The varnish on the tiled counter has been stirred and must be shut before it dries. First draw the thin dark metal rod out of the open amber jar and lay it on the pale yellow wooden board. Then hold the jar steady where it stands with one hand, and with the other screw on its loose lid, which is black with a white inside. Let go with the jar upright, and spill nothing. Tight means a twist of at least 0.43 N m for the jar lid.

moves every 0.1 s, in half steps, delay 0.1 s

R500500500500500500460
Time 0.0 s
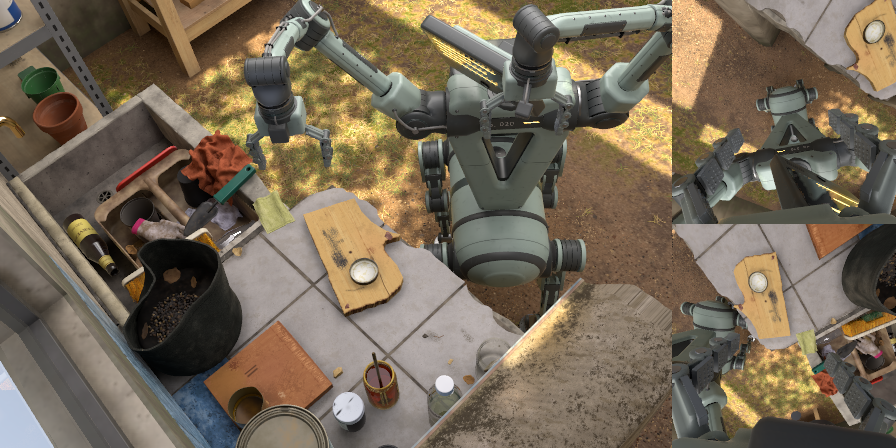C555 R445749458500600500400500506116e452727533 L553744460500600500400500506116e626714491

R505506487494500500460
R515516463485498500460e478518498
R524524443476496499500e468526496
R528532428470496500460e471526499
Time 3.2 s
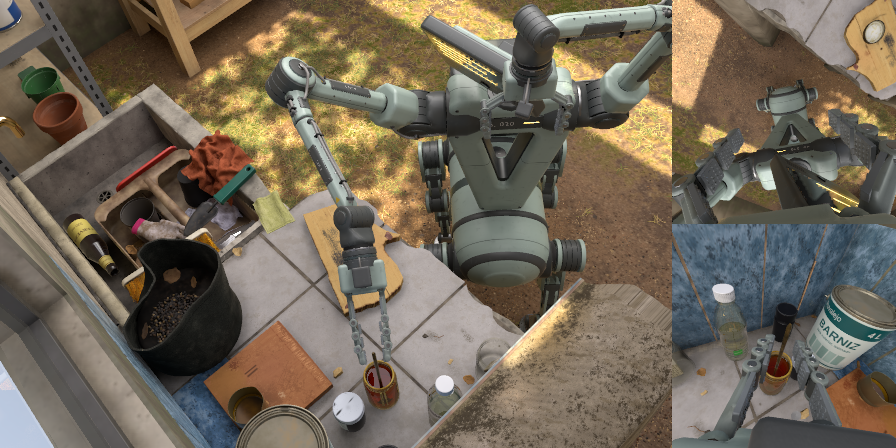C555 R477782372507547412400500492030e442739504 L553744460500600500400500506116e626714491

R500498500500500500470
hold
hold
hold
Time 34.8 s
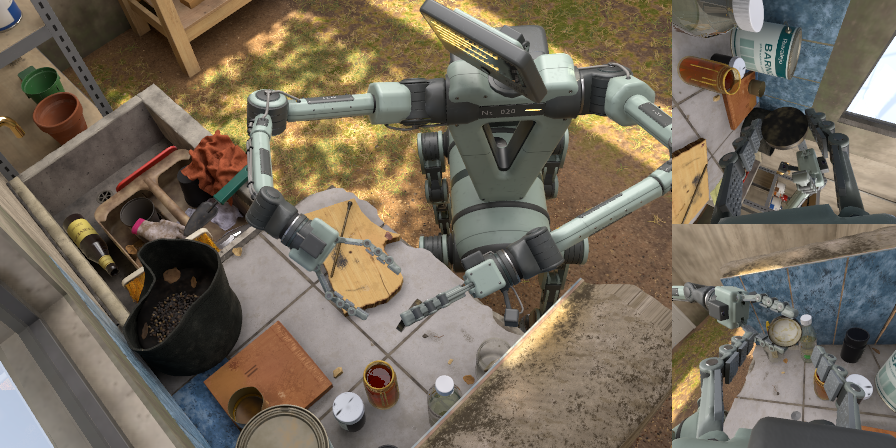C555 R480757391575542449434536434085e426758503 L496764380408524468492411456063e626749442

R458492519507494534500 L487514495470510480500
R460498514508494536500 L488514492470510480500
R461504510507494534500 L488512492468510481500
R464516502509494533500 L488512492468510481500
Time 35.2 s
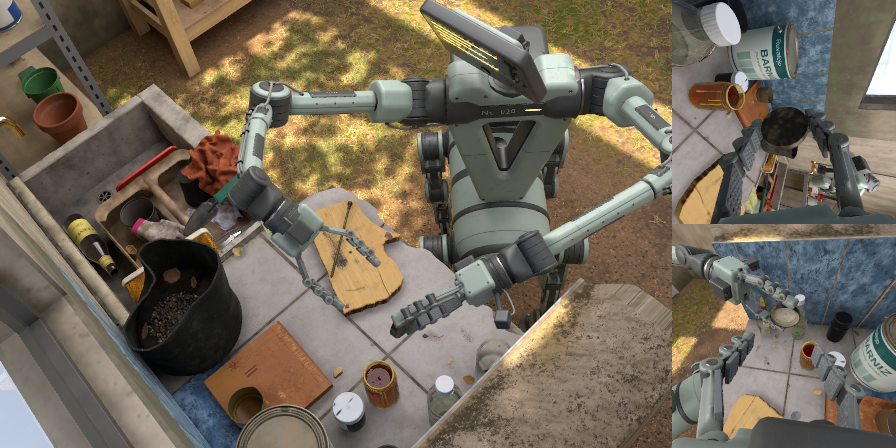C555 R471756395564561454430523432085e429751502 L493767378410530469476405479063e622750441

R464536491509496531500 L488512492471510482500
R467558479505496528500 L488512492471510482500e478496500
R467578468506496526500 L487512490468510481500
R470586465505496524500 L486512493468510481500
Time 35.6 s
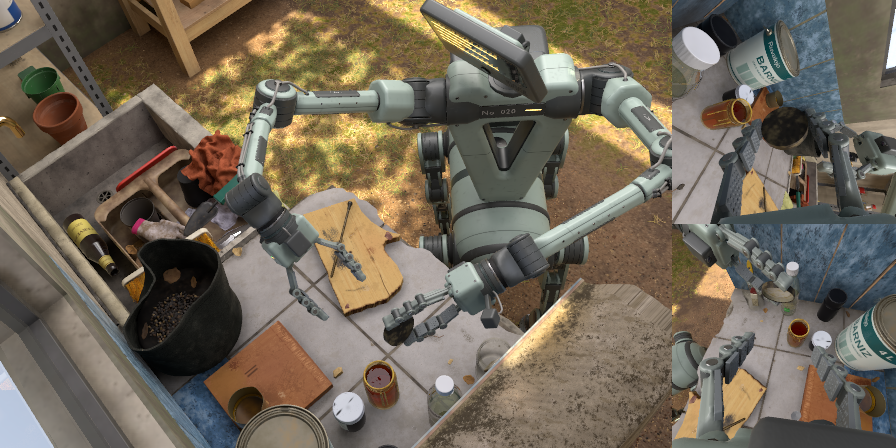C555 R463765392551576460429511431085e433747498 L491769377412535468462408503063e618750440

R474584463505496522500 L488512492471510482500
R475576467504496520500 L488512492470510480500
R479564470503498518500 L488512492468510481500
R483544481501500513500 L488514492468508481500
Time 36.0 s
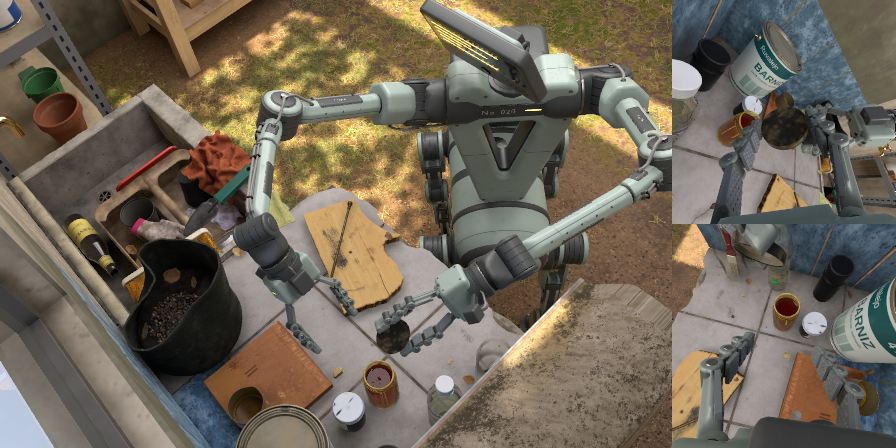C555 R457783384539585465430503428085e435748490 L488772375415541467450418528063e613750440

R494518492 L488516492471508482500
L486518493471510482500
R500498500500500500500 L486524493468510481500
L487528490468510481500
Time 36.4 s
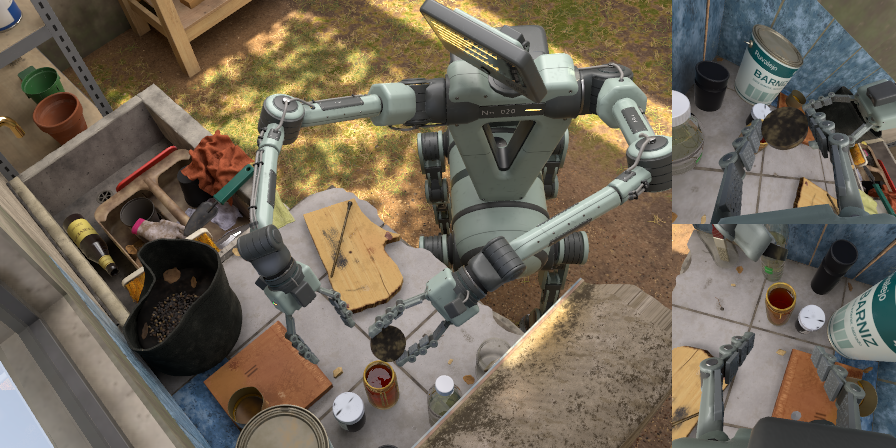C555 R456787382536586465430500429085e436748488 L485775373418544463443432547063e608751440

L485530491470510480500
L485532491470510480500
L485532489469510483500
L485532489469510483500
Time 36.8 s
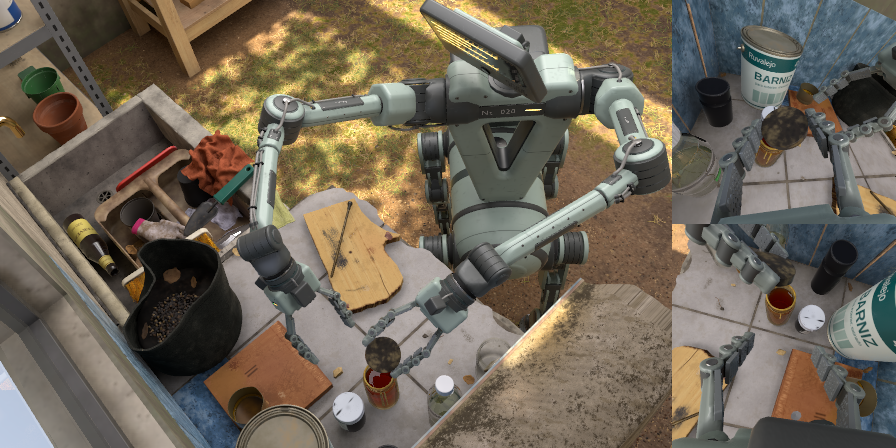C555 R456787382536587465430500428085e436748488 L482782371422547458439458567063e603752440

L487530490470510480500e473494507
L489528494470508480500e473490509
L491524493471508482500e480492508
L494522496474508485500
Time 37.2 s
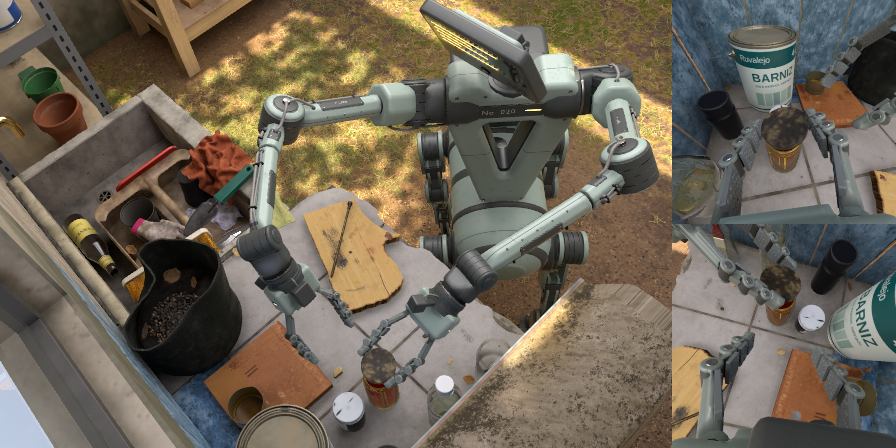C555 R456787382536586465430500428085e436748488 L479789369426547453440484578063e598752441

L497514497479508487500
L498510501485506491500
hold
hold
